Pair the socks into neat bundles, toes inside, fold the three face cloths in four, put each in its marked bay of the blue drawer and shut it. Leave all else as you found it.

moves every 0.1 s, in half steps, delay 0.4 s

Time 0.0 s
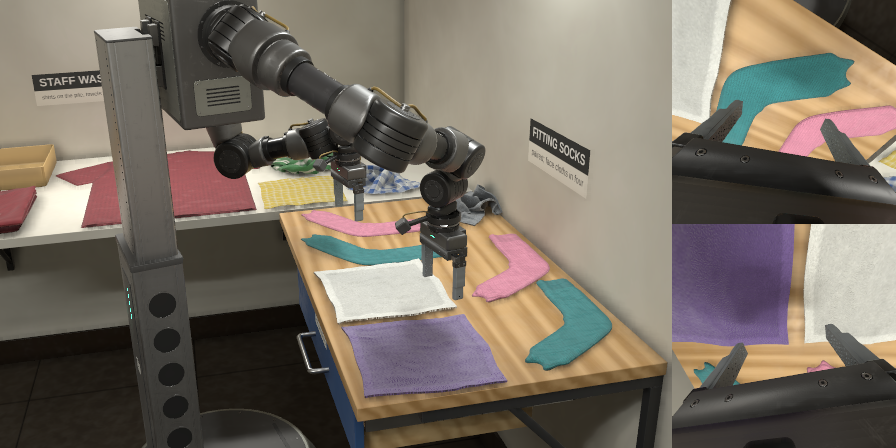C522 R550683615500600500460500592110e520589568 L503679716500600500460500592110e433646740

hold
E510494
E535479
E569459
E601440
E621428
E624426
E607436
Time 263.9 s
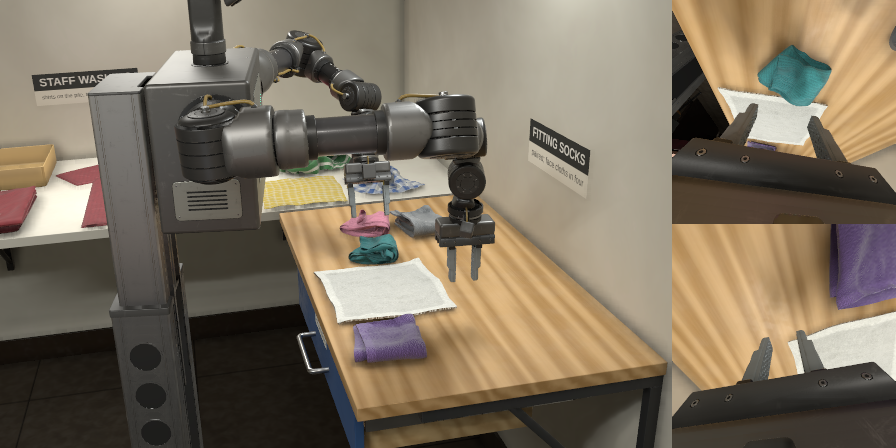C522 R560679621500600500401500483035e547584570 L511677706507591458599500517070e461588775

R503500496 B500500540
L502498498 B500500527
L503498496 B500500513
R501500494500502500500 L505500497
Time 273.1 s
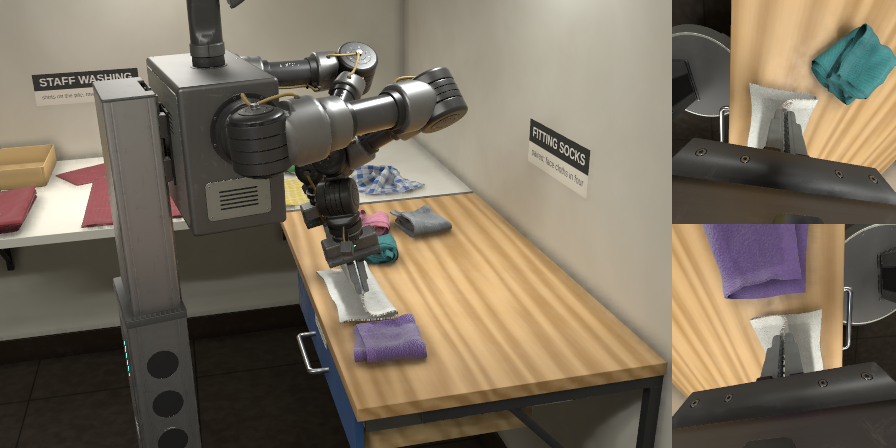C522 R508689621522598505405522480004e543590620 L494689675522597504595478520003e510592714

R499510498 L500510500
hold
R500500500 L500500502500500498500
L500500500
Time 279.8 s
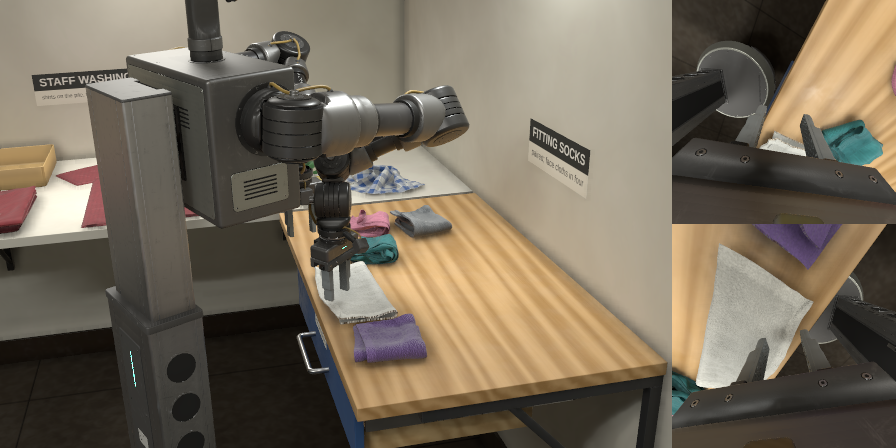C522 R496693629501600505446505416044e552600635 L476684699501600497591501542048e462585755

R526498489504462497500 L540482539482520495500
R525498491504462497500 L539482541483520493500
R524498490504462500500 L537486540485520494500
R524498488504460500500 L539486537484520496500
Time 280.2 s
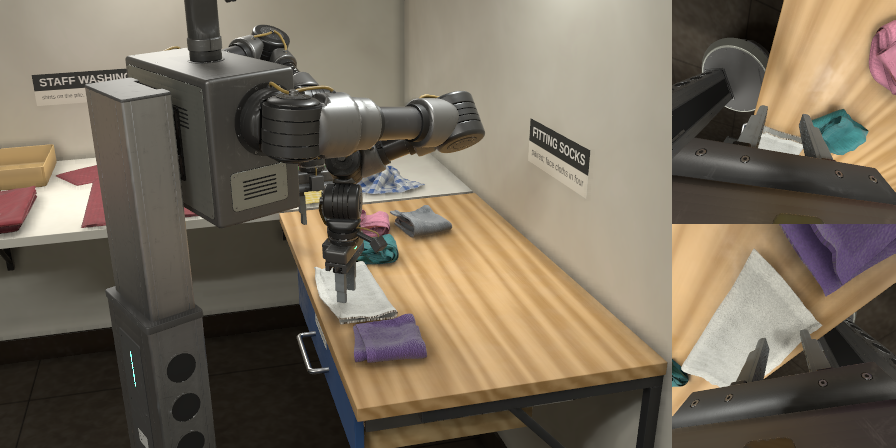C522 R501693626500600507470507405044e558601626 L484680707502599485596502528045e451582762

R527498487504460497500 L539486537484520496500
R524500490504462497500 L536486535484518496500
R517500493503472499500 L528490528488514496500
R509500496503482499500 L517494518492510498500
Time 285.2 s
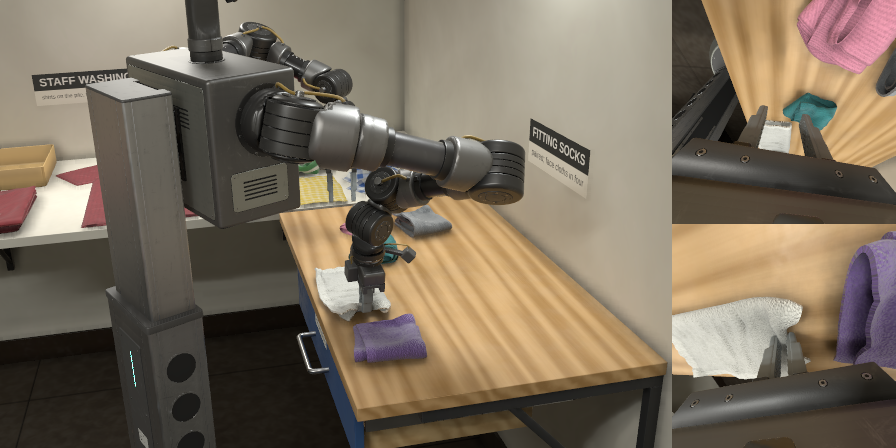C522 R510697627496598520522520405010e569611593 L499674723500593463600500501045e446581765

R493470530492500498500e477448569
R491472534492500498500
R490476536492500498500
R490480536492500498500
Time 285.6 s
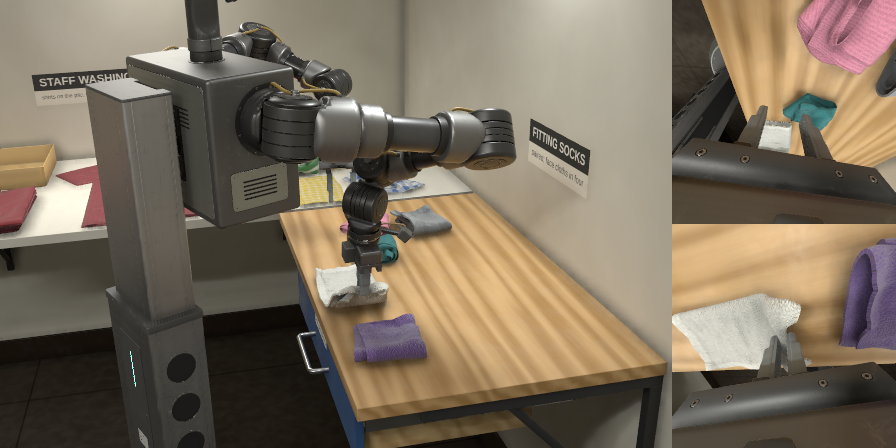C522 R508690632497599513522513403010e567601609 L499674722500593463600500501045e446581765

R491482538492500498500
R491484538492500498500
R490486540494500499500
R489490542494500499500
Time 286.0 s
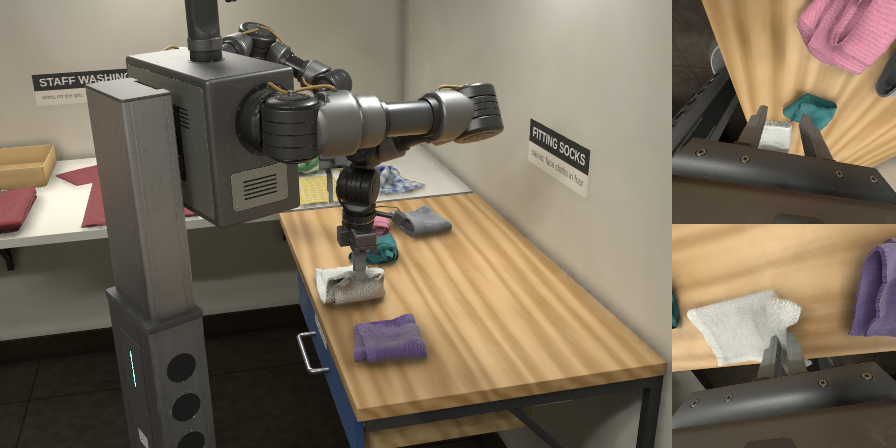C522 R507685638499600508523509403010e562592621 L499674723500593463600500501045e446581765

R489494542492500498500
R489498542492500498500
R489500542492500498500
R489502542494500499500
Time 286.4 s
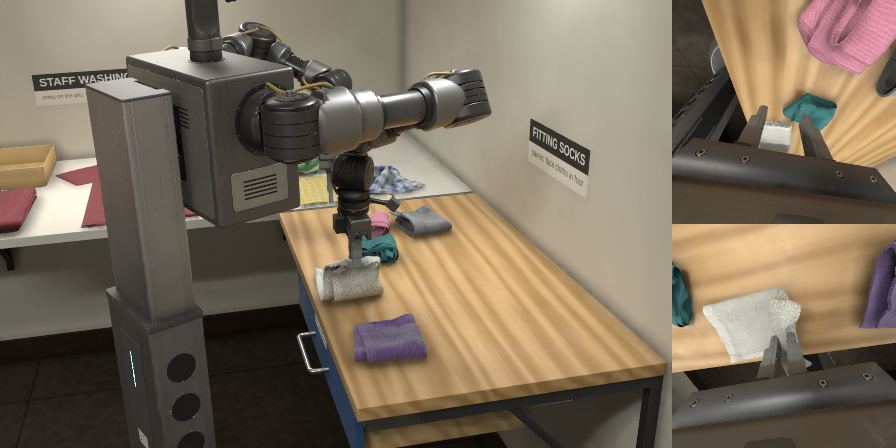C522 R505683646500600503523503403010e558588629 L499674723500593463600500501045e446581765

R489504542492500498500
R490506540492500498500
R490510540492500498500
R491514538492500498500
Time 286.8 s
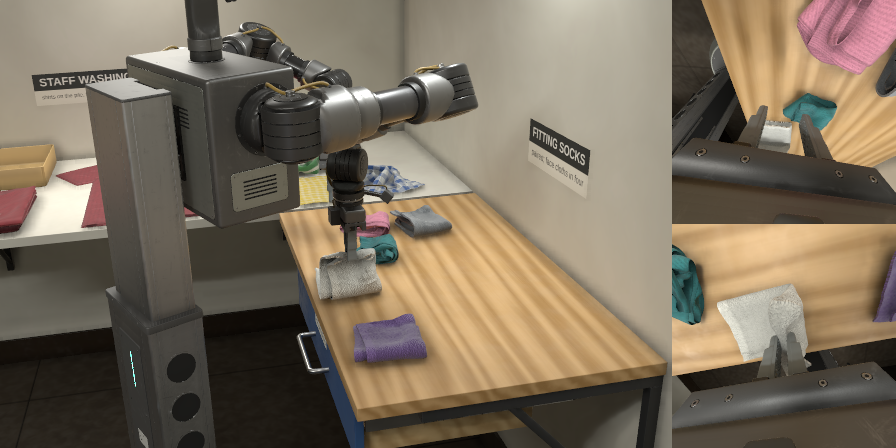C522 R503683655501600498523498403010e552587636 L499674723500593463600500501045e446581765

R492520536492500498500
R493524535492500498500
R494530528492500498500e466516530
R494534524490500497500 Le500496500
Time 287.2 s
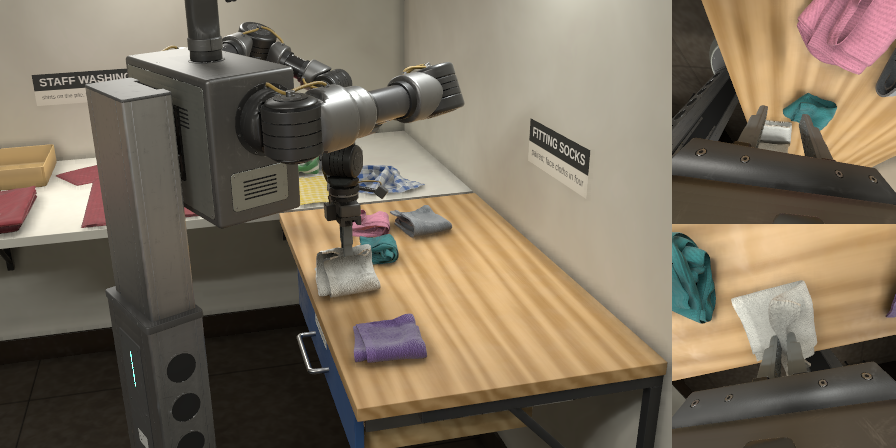C522 R501685663502600492523491403010e546588643 L499674723500593463600500501045e446581765

R494538520490500497500
R494538515490500497500
R498530508
R500518504496500498500
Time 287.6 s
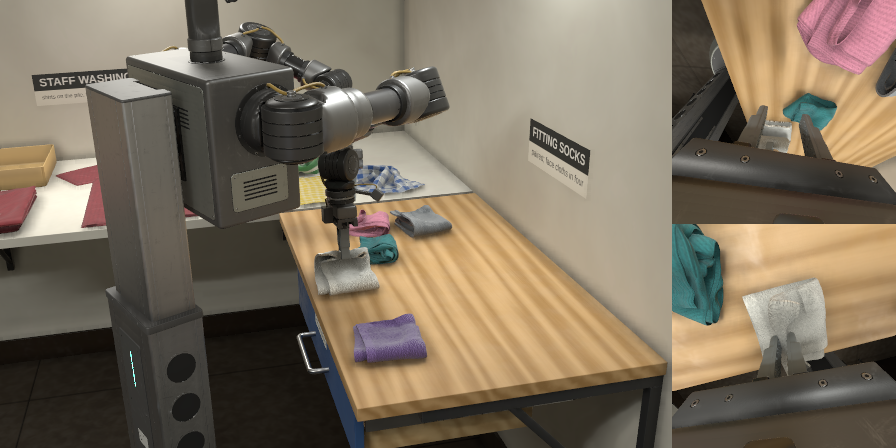C522 R499691670504599484523484404010e539591649 L499674723500593463600500501045e446581765

R500510500
hold
hold
hold
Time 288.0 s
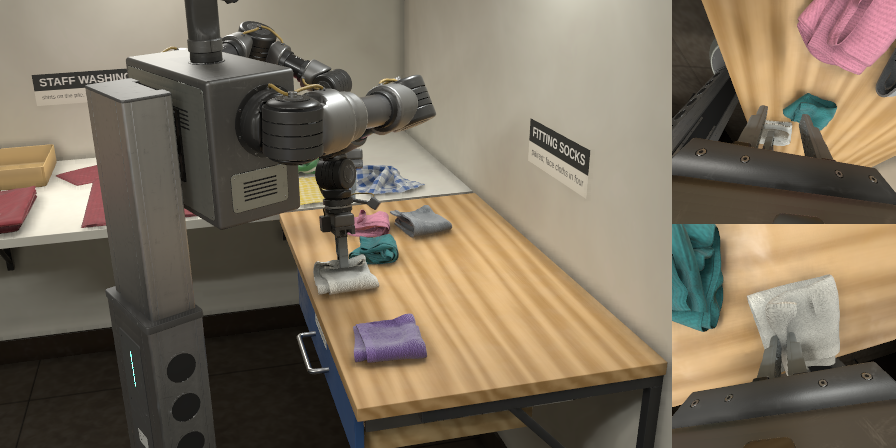C522 R499697672505598480522480405010e534596652 L499674723500593463600500501045e446580765

R500500504505500503510
R498502508510500503519
R497502510514500503500
R496500512514500503526
R498498512514500503500
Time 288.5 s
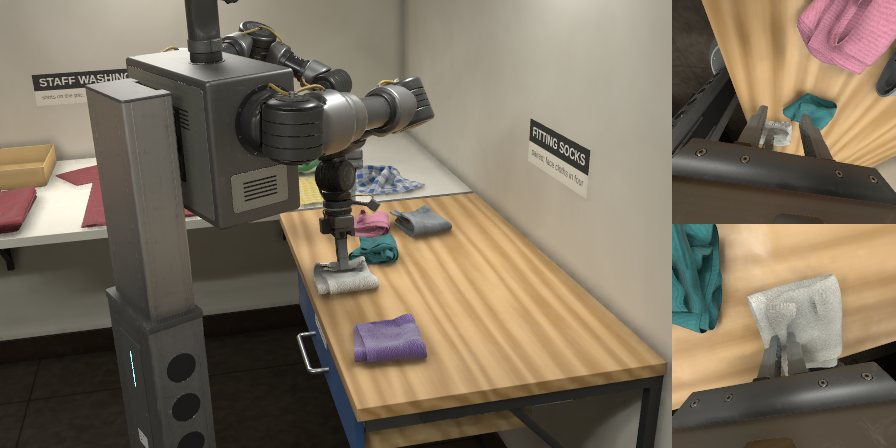C522 R499697671505598480522480405010e534597652 L499674723500593463600500501045e446580765

R496498512514500503509
R496498512516500504500
R497498510514500503500
R499498506510500503500
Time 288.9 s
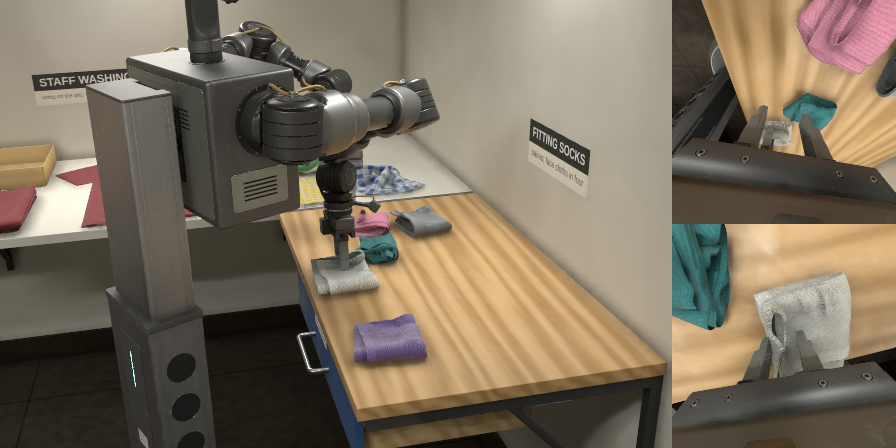C522 R498697674503599489523489403038e538597649 L499674723500593463600500501045e446580765

hold
hold
hold
R498490504500500500503 L499502511502504501500
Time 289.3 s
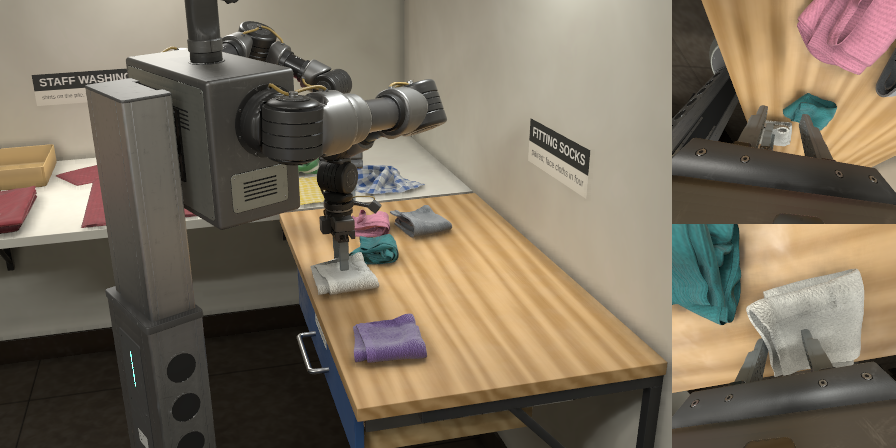C522 R498697676501600499523499403048e541597647 L499674723500593463600500501045e446580765

R499474506500500500504 L499502524504510500500
R499448506 L497504548511520501500
R499430502500502500500 L496508568517528502500
R502432496498512499500 L495510579519532503500
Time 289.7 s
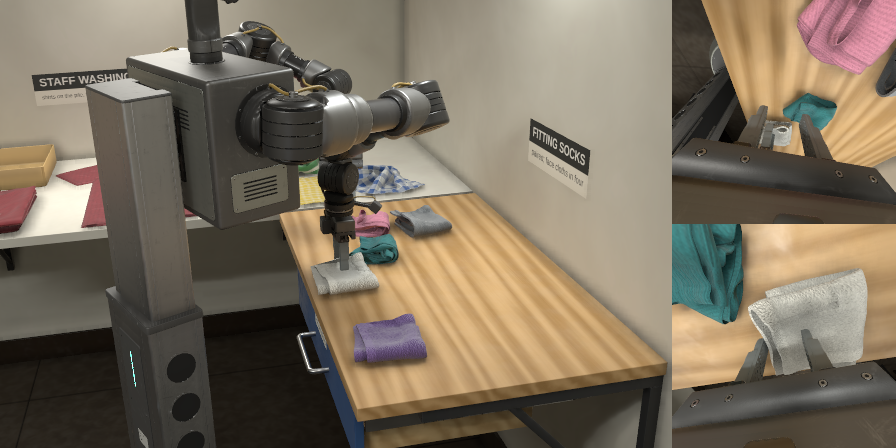C522 R498697676500600500523500403048e541597647 L499674723500593463600500501045e446580764

R505450491500522500500e508456493 L495508581519532503503
R511466488500528500500e513470489 L495508581519532503500
R515474485500532500496 L497508582521534502500e519504490
R519478481500534500500 L497508582521534502500e511522497
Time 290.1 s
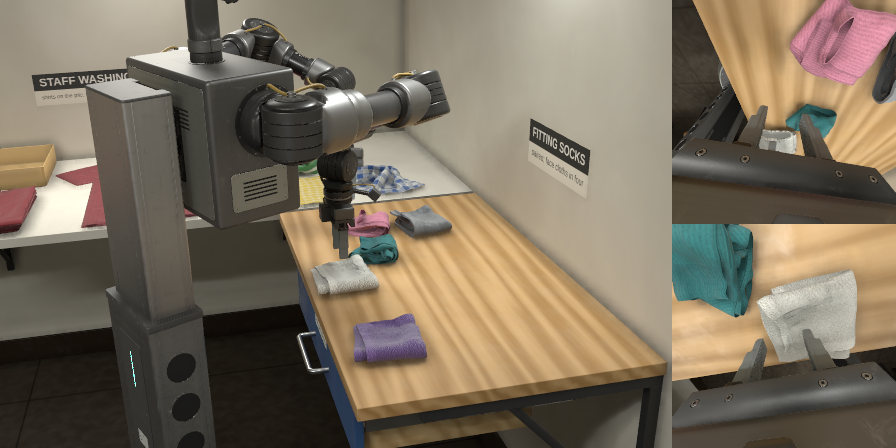C522 R497686677500600501522501402052e542588646 L499676734494596471599502486045e450577762

R523482478500534500495 L495510581519532503500
R529484475500534500500 L495508581519532503500
R531486471499534502500 L498506580520532501500
R536488467499534502500e529480466 L498506580520532501500e507506495
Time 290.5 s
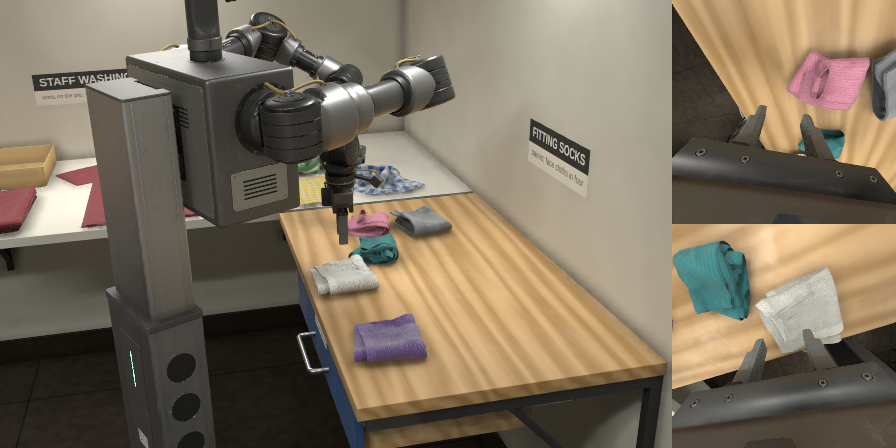C522 R500679674500600501501501400048e545583643 L498677750488598486593507464048e453577760

R538492466500532500500e526468468 L499506579520532501500e501518498
R530496473500524500500e519474474 L498506560515524501500e503518499
R520498483500516500500e515490481 L499504540511516501500e504508497
R510500490498508499500 L499502520e504500497
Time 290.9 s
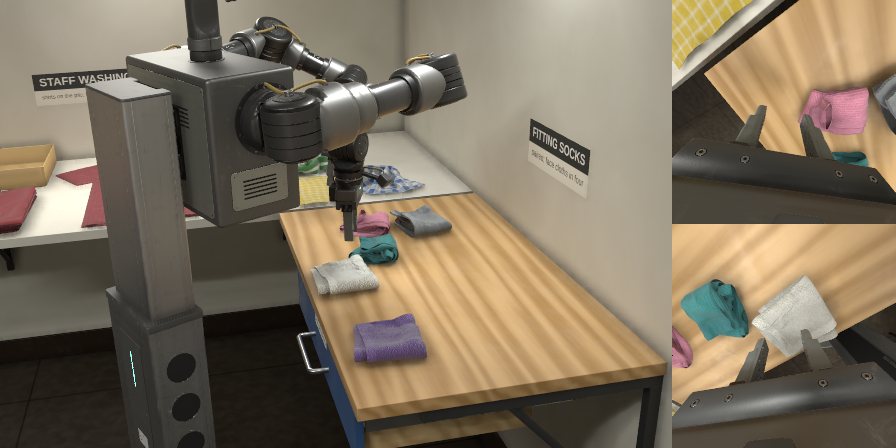C522 R506676669500600500477500403047e551581637 L497679767485599502582514445048e456578758

Le500502500
hold
L501498498500500500500
L500500500
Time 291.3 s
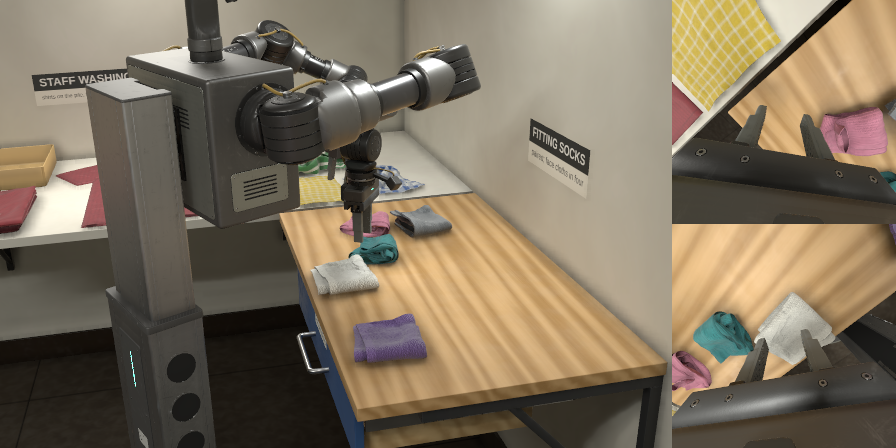C522 R511675664500600501462501407047e555577632 L497680778485598513573520435048e456580758

hold
B500500496
B500500485
B500500469
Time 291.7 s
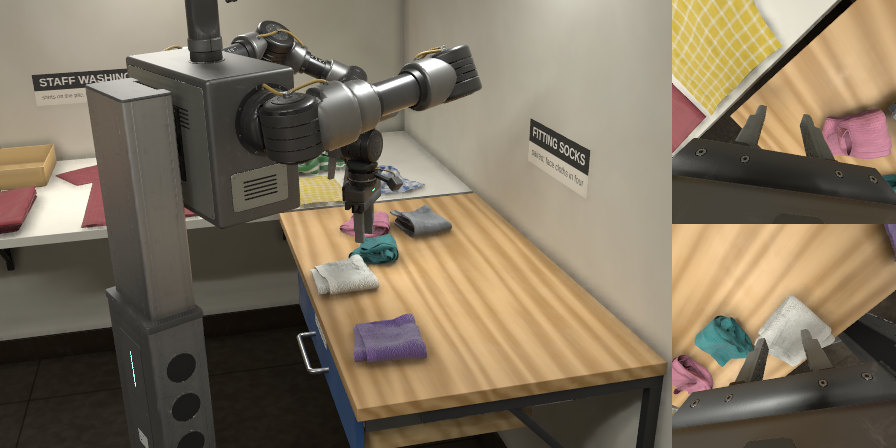C522 R511675664501600500462500408047e554578633 L497680778485598514573521434048e456580758

L504498497 B500500453
R504500495 L505498494 B500500441
B500500432
L501498496 B500500429
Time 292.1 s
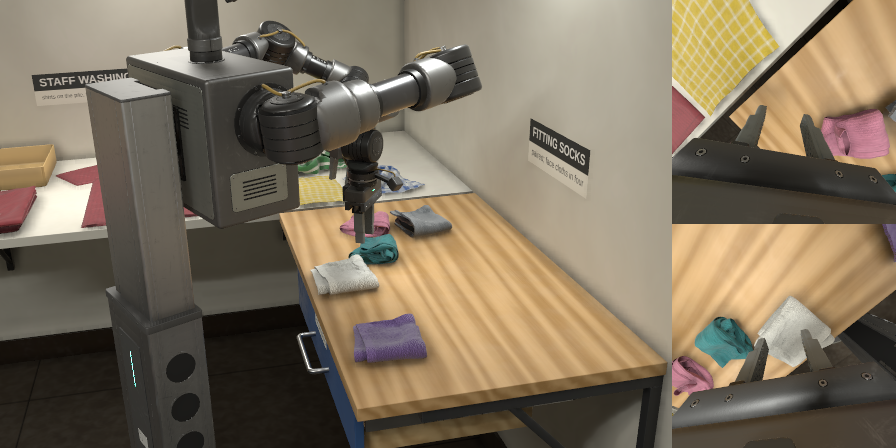C522 R512675662501600500460500409047e555578627 L501680777485598514571521433048e462580757

B500500428
R498498499 B500500432
B500500441
B500500452
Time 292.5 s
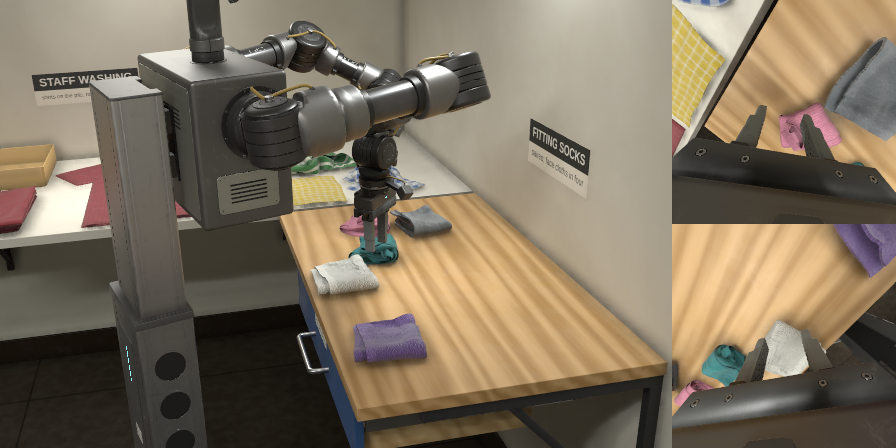C522 R519675646500600500444500417047e555578603 L528680761488598517558521421048e488580748

B500500467
R498500504 L498500504 B500500483
L496502506
hold
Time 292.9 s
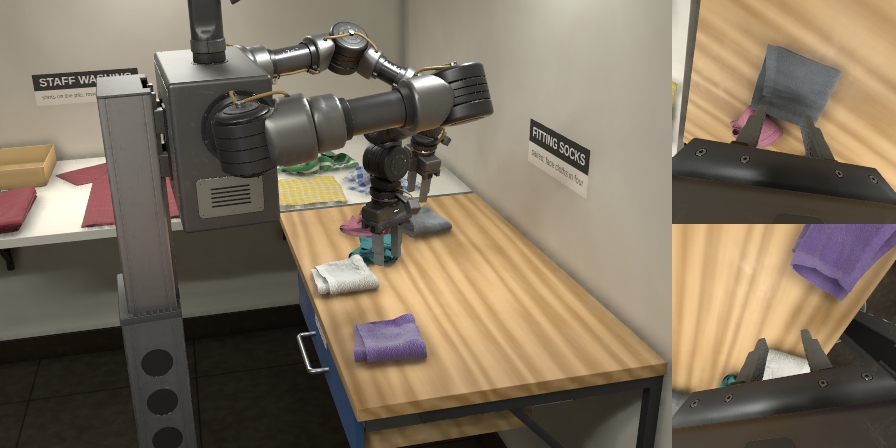C522 R523675628500600500430500429047e550577581 L554680739491598519542521412048e510580735

hold
R500500500
L500498498
hold
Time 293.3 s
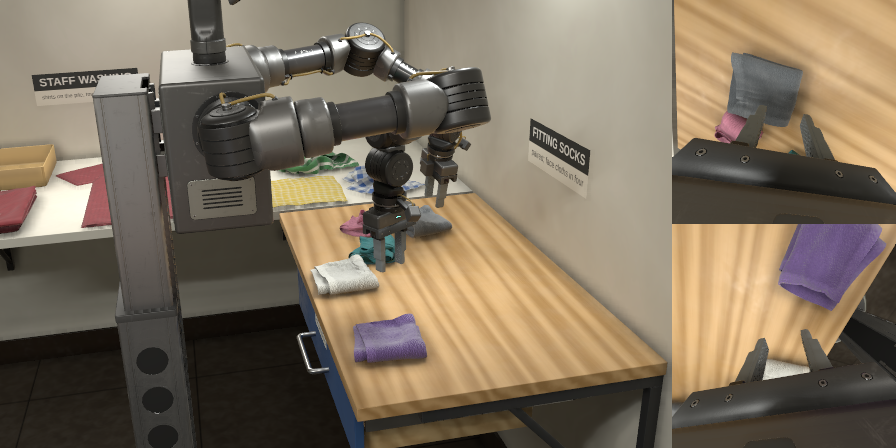C522 R523675624500600500427500432047e549578577 L559680734492598519538521410048e513580733

hold
hold
hold
hold
